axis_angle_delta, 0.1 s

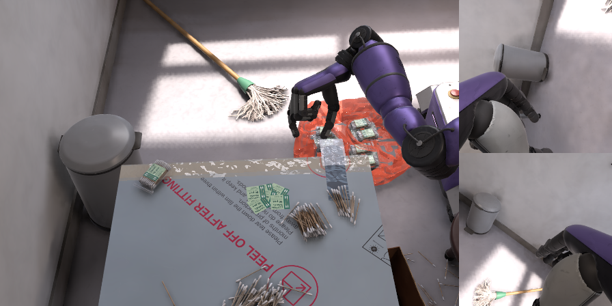R 759 -380 846, 0 0 -100, 100 0 0, 168, tips 26 -19 216, 37 182 218, 7 183 219, -22 184 213, -49 181 180. L 798 45 300, 10 60 -79, -99 13 -3, 41, tips 26 -35 218, 27 -128 220, 11 -76 130, -17 -70 116, -37 -69 104. Camera 966 1268 1665, 6 -64 -77, -100 0 -7

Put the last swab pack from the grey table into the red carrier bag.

right position: 0.0 0.0 -0.1; rotation: -0.96 0.16 -0.22 0.1; thumb: 0.0 0.0 0.0; index: 0.0 0.0 0.0; middle: 0.0 0.0 0.0; ring: 0.0 0.0 0.0; little: 0.0 0.0 0.0
left position: 2.9 2.6 4.0; rotation: 0.81 -0.08 -0.58 1.7; thumb: 0.0 0.0 0.0; index: 0.0 0.0 0.0; middle: 0.0 0.0 0.0; ring: 0.0 0.1 0.0; little: 0.0 0.0 0.0
